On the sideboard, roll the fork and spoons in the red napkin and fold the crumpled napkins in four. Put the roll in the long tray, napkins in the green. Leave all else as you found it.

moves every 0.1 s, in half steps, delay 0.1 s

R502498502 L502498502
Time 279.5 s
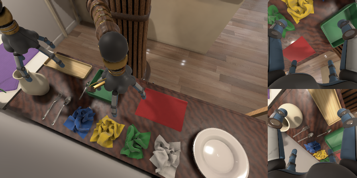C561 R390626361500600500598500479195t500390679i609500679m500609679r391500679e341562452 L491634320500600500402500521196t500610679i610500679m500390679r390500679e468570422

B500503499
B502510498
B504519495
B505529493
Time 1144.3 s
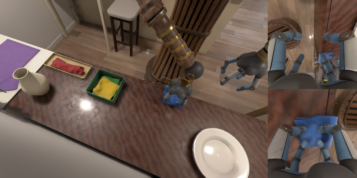C561 R571680336500600500592500540054t500463679i537500679m500536679r463500679e507547390 L642644345493600497539500408099t500559679i559500679m500441679r441500679e739526359

hold
hold
R499496504r501500500
R499490504
R501482504m500501500
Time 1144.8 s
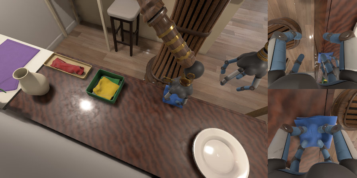C561 R572680337500600500592500540055t500463679i537500679m500538679r463500679e507547390 L642644345493600497539500408099t500559679i559500679m500441679r441500679e739526359

R501474504498500500500t500499500i501500500r499500500
R503474512492502502500m500499499
R505478523487500505500t500498500i502500500m500501500r497500500
R507484533479500509500i502500500e502472502
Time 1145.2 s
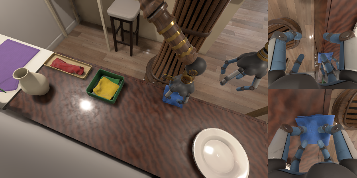C561 R572676337499600498592502539056t500462679i537500679m500538679r463500679e506543391 L642644345493600497539500408099t500559679i559500679m500441679r441500679e739526359

R513488540474500512500t500498500i502500500m500502500r497500500e498484502
R513488542472500512500t500497500i503500500m500503500r497500500e504490499
R513490542472500512500t500498500
R515490542470500513500t500497500i504500500m500504500r496500500
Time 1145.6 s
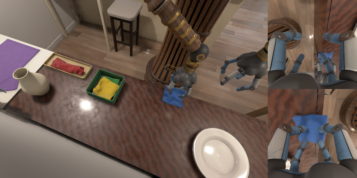C561 R574673345491597479591516538061t500460679i540500679m500540679r460500679e507538391 L642644345493600497539500408099t500559679i559500679m500441679r441500679e739526359

R515494542470500511500i502500500m500502500r498500500
R515500538470500511500t500496500i504500500m500504500r496500500
R510508535470500513500t500498500i502500500m500502500r498500500e527554482
R508516529470500513500t500495500i505500500m500505500r495500500e531568481
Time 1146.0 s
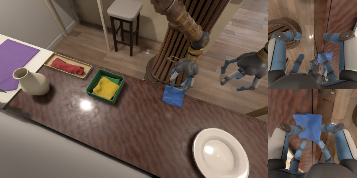C561 R577671352483589457589532532067t500456679i543500679m500543679r457500679e511540388 L642644345493600497539500408099t500559679i559500679m500441679r441500679e739526359

R507524523472500512500t500498500i502500500m500502500r498500500e526584486 Le497502497
R509528523472500512500t500495500i506500500m500506500r494500500e521600491
R506528519470500511500t500499500i502500500m500502500r498500500e522604497
R500528510474500510500t500496500i505500500m500505500r495500500e528582498
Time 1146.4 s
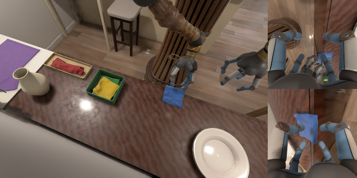C561 R579675357476576439585546523076t500452679i547500679m500547679r452500679e516558386 L642644345493600497539500408099t500559679i559500679m500441679r441500679e738526359

R495526497479500509500r497500500
R493522485483500508500
R489516478489500505500
R489510478494500501500e495514505
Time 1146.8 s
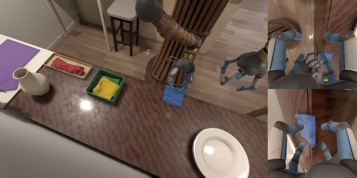C561 R579680356472564429582554516084t500448679i552500679m500552679r448500679e522571385 L642644345493600497539500408099t500559679i559500679m500441679r441500679e738526359

R489504480e484514510
R490500482e478510511
R490498484500500500500e478510511
R493498489
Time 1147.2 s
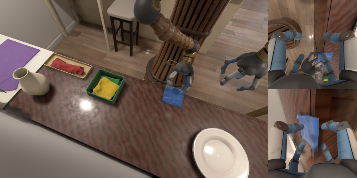C561 R577682350470561426582556513085t500448679i552500679m500552679r448500679e519574387 L641644345493600497539500408099t500559679i559500679m500441679r441500679e738526359

R497500495t500502500i497500500m500497500r503500500
Rt500504499i496500499m500495499r505500499
Ri498500500m500497500r502500500
R499498504i498500499m499497499r502500499
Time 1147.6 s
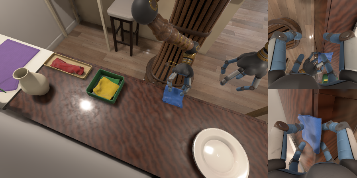C561 R576682348470561426582556514081t500450679i550500679m501551679r450500679e517575387 L642644345493600497539500408099t500559679i559500679m500441679r441500679e738526359

Rt500504499i494500499m499493498r506500499
R499498504t500507498i490500497m500489497r510500497
R499498506t500505499i493500498m500493498r507500498
Rt500506499i492500498m500491498r508500498
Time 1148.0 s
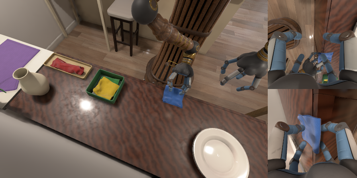C561 R576682349471561426582556514073t500454678i546500678m500547678r454500678e517575387 L642644345493600497539500408099t500559679i559500679m500441679r441500679e738526359

R501500504t500502500i497500500m500497500r503500500
R501500504t500504499i495500499m500494499r505500499
R499498504t500502500i498500500m500498500r502500500
R499498506t500504499i496500499m499495499r504500499
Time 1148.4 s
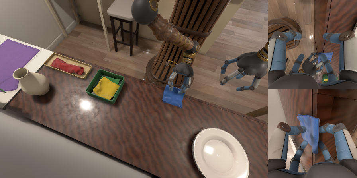C561 R576682349470561426582556513058t500460677i538500676m501538676r463500676e517575387 L642644345493600497539500408099t500559679i559500679m500441679r441500679e738526359

Rt500502500i499500500m499499500r501500500
R501500504t500503500i496500500m500496500r504500500
R501498504t500499502i503500503m500502503r498500503
R501498506t500504502i498500503m500497503r503500503
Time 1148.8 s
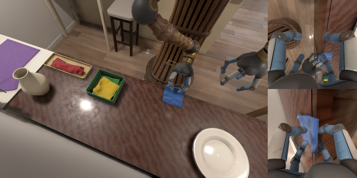C561 R576682350470561426582556513052t500463676i535500675m500535676r465500676e517575387 L642644345493600497539500408099t500559679i559500679m500441679r441500679e738526359

Rt500508502i494500502m500498502r502500502
R501498506i492500501m500496501r503500501
R499498506i496500500m500495500r504500500
R500498508t500504500i495500500m500495500r504500500
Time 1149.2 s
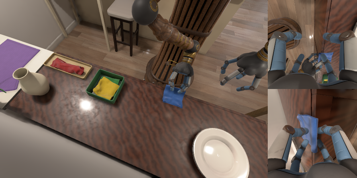C561 R577682350470561426582556513043t500470679i531500679m500533679r467500679e517575387 L642644345493600497539500408099t500559679i559500679m500441679r441500679e738526359

R502498508t500505500i495500500m500494500r505500500
R502498508t500505500m500495500r505500500
R502498508i495500500m500494500r505500500
Ri497500500r505500500
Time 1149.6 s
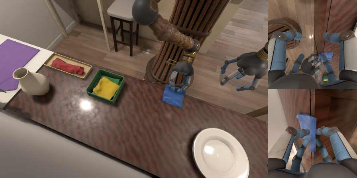C561 R577682352471561426582556513031t500476679i526500679m500527679r472500679e518576387 L642644345493600497539500408099t500559679i559500679m500441679r441500679e738526359

Rt500503499i495500498m500495498r504500498
Rt500507497i491500496m500491495r508500496
Rt500507497i491500496r508500496
Rt500504498i496500498m500496498r504500498
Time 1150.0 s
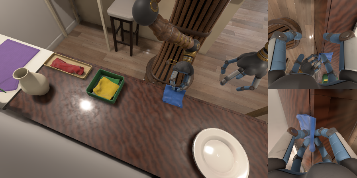C561 R578682352470561426582556513020t500480678i520500677m500520677r478500677e518576387 L642644345493600497539500408099t500559679i559500679m500441679r441500679e738526359

Rt500500501i501500500m500500501r500500501
Rt500498501i502500501m500503502r497500502
R496500501t500498501i503500502r496500502
Rt500499501
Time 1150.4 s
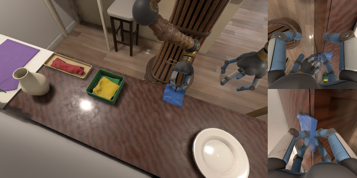C561 R578682352470561426582556513015t500483677i517500676m500517676r481500676e518576387 L642644345493600497539500408099t500559679i559500679m500441679r441500679e738526359

R498498502t500499501i502500501m500502501
Ri502500501m500502501r498500501
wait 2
Rt500502499i497500499m500497499r503500499
Rt500505497i492500496m500493496r508500496
Rt500507497i490500495m500490496r510500495
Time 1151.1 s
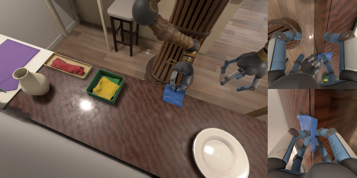C561 R577682352470561426582556513018t500481678i520500678m500520677r478500678e518576387 L642644345493600497539500408099t500559679i559500679m500441679r441500679e738526359

hold
Rm500496498
Ri495499498m500496498
Rr504501499
hold
Rt500503499
Ri495499497m499495498
Rt500504498
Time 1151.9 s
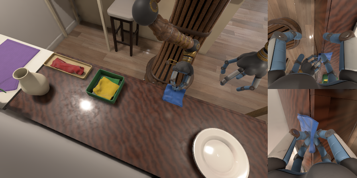C561 R577682352470561426582556513007t500486676i514501675m501513675r486499675e518576387 L642644345493600497539500408099t500559679i559500679m500441679r441500679e738526359

Ri494499497r504501498
R498496502
R499490504
R501484504502500500500
R501476504504500499500
R498468502507500496500
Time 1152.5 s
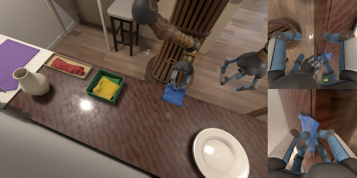C561 R577680352470561427582556514007t500487676i514501675m501513675r486499675e517575387 L642644345493600497539500408099t500559679i559500679m500441679r441500679e738526359

R495460497513500493500
R490456492517500492500e463438508
R490456490517500494500
R490458490517500494500
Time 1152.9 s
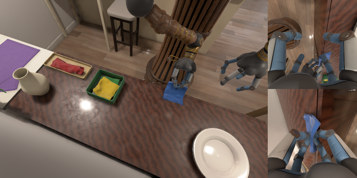C561 R576672352473569432584551519007t500487676i514501675m501513676r486499675e511565389 L642644345493600497539500408099t500559679i559500679m500441679r441500679e738526359

R489458488517500492500
R485458487517500492500
R477458487517500492500
R470460486515500495500
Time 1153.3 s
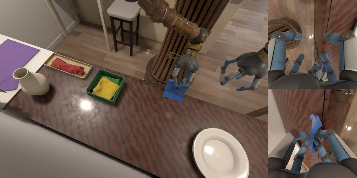C561 R574664349477578442586544525007t500487676i514501675m501513676r486499675e503553392 L642644345493600497539500408099t500559679i559500679m500441679r441500679e739526359

R467462483513500495500
R465464481513500493500e467446528
R461466482513500493500e470448529
R461466482513500495500e466458532
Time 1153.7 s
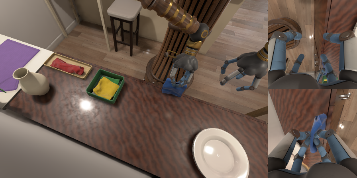C561 R567656345480585451588537529007t500487676i514501675m501513676r486499675e494541398 L642644345493600497539500408099t500559679i559500679m500441679r441500679e739526359

R462468484513500495500e474464528
R459468482513500495500
R455470481513500495500
R451476482511500495500
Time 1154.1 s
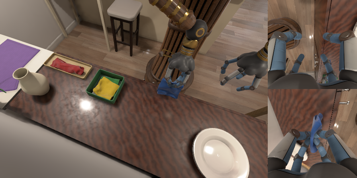C561 R559649341484590460589530533007t500487676i514501675m501513676r486499675e488532405 L642644345493600497539500408099t500559679i559500679m500441679r441500679e739526359

R443480484507500496500
R439484483505500497500
R439488485505500497500
R437490485505500497500e481490525
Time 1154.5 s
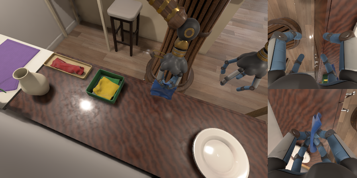C561 R549645337486593466590526535007t500487676i514501675m501513676r486499675e482527412 L642644345493600497539500408099t500559679i559500679m500441679r441500679e739526359

R435490484506500499500
R437488485506500499500
R439488485505500497500
R437490485505500497500
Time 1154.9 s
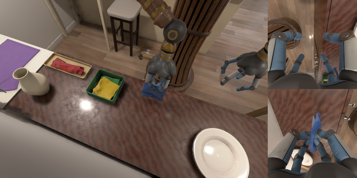C561 R533642333488595471591522536007t500487676i514501675m501513676r486499675e477525418 L642644345493600497539500408099t500559679i559500679m500441679r441500679e739526359

R435490486506500499500e487504515
R437490485506500499500e489504513
R439490485505500497500e490506510
R439490485505502497500e488512511
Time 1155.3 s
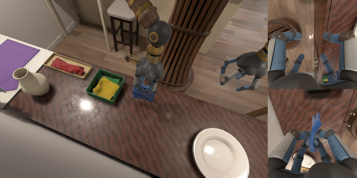C561 R519640329490597476591518537007t500487676i514502675m501513676r486499675e473525423 L641644345493600497539500408099t500559679i559500679m500441679r441500679e739526359

R437488483504502499500e488520509
R437488483504500499500e493516504
R437490485506500499500
R437490485506500499500
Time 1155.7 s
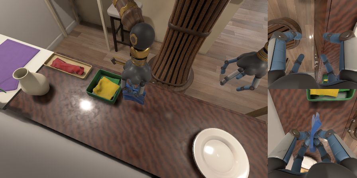C561 R505638325492598480591515538007t500487676i514502675m501513676r486499675e470527426 L641644345493600497539500408099t500559679i559500679m500441679r441500679e739526359

R437490485506500499500
R440492489506500499500e497522497
R445494492504500499500e499516496
R448496495502500500500e499514496
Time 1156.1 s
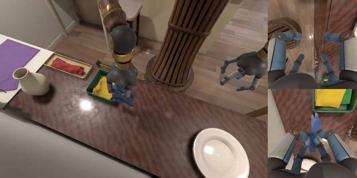C561 R491637322494599485592511538007t500487676i514502675m501513676r486499675e469531427 L641644345493600497539500408099t500559679i559500679m500441679r441500679e739526359

R451500499502500500500e498518498
R453502502e496520499
R453504502502500500500e498518498
R454504504
